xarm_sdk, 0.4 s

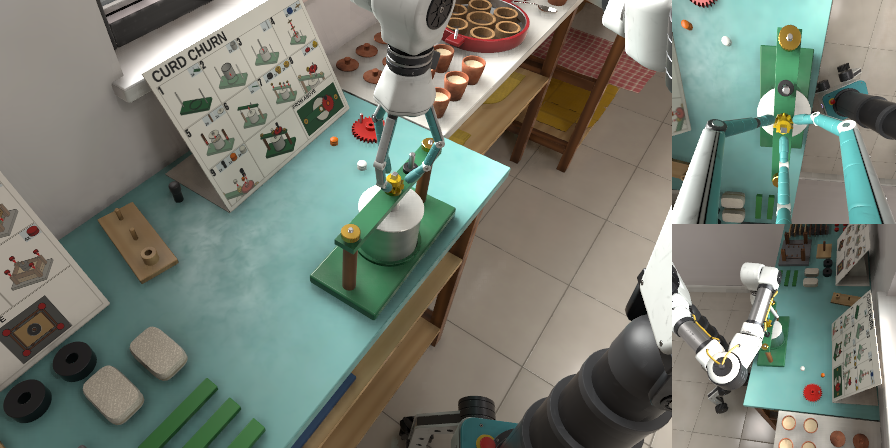R 357 -261 985, 0 1 -100, -59 81 1, 32, tips 0 -23 200, 19 11 199, -20 11 200. Base. Camera 370 333 1556, 9 -64 -76, -99 -14 0
arm.set_servo_cartesian([356.7, -261.5, 985.3, 179.6, 0.2, -144.1])
arm.set_gripper_position(158)
arm.move_thumb(0.0, -22.6, 199.7)
arm.move_index(19.3, 11.2, 199.5)
arm.move_middle(-20.0, 11.4, 199.6)
base.move(0.0, 0.0, 0.0)

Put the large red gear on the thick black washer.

arm.set_servo_cartesian([363.3, -294.0, 1018.4, 179.7, 0.2, -136.8])
arm.move_thumb(0.0, -22.4, 199.7)
arm.move_index(19.6, 11.6, 200.0)
arm.move_middle(-20.0, 11.6, 199.5)
base.move(0.0, -0.1, 0.0)
